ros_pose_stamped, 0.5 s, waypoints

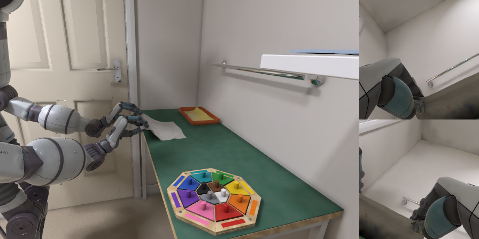R 536 -49 808, 96 24 -17, 16 5 99, 0, tips 20 48 153, 35 57 153, 6 64 156. L 554 143 810, 96 -22 -15, -15 3 -99, 0, tips 21 -49 154, 27 -66 156, 6 -57 152. Base. Camera 355 -900 1128, 37 87 -31, 92 -38 3
right_pose: {position: {x: 0.5364, y: -0.0494, z: 0.8084}, orientation: {x: 0.470, y: 0.604, z: 0.506, w: 0.399}}
right_gripper: {position: 0.0000}
right_thumb: {thumb_x: 0.0198, thumb_y: 0.0484, thumb_z: 0.1533}
right_index: {index_x: 0.0346, index_y: 0.0572, index_z: 0.1532}
right_middle: {middle_x: 0.0063, middle_y: 0.0637, middle_z: 0.1559}
left_pose: {position: {x: 0.5544, y: 0.1427, z: 0.8100}, orientation: {x: -0.475, y: 0.592, z: -0.509, w: 0.407}}
left_gripper: {position: 0.0000}
left_thumb: {thumb_x: 0.0208, thumb_y: -0.0486, thumb_z: 0.1536}
left_index: {index_x: 0.0274, index_y: -0.0663, index_z: 0.1556}
left_middle: {middle_x: 0.0058, middle_y: -0.0568, middle_z: 0.1523}
base: {forward: 0.0000, left: 0.0000, turn_left: 0.000}

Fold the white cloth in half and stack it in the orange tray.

right_pose: {position: {x: 0.5686, y: -0.0533, z: 0.8770}, orientation: {x: 0.469, y: 0.678, z: 0.465, w: 0.322}}
right_thumb: {thumb_x: 0.0241, thumb_y: 0.0745, thumb_z: 0.1431}
right_index: {index_x: 0.0285, index_y: 0.0439, index_z: 0.1471}
right_middle: {middle_x: 0.0069, middle_y: 0.0521, middle_z: 0.1499}
left_pose: {position: {x: 0.5861, y: 0.1401, z: 0.8792}, orientation: {x: -0.511, y: 0.643, z: -0.447, w: 0.354}}
left_thumb: {thumb_x: 0.0244, thumb_y: -0.0769, thumb_z: 0.1415}
left_index: {index_x: 0.0285, index_y: -0.0460, index_z: 0.1474}
left_middle: {middle_x: 0.0066, middle_y: -0.0518, middle_z: 0.1495}
base: {forward: 0.0000, left: -0.0001, turn_left: 0.000}
